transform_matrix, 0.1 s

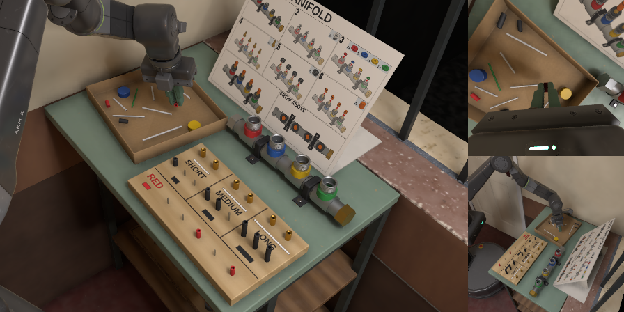R 733 80 54, 20 -6 -98, 26 -96 11, 8. Base. Camera -67 -443 855, 63 29 -72, 47 -88 7
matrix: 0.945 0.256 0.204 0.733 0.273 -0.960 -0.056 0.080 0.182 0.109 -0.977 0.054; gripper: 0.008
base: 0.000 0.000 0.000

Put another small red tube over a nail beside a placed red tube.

matrix: 0.940 0.329 0.089 0.706 0.338 -0.933 -0.123 0.062 0.043 0.146 -0.988 0.064; gripper: 0.000
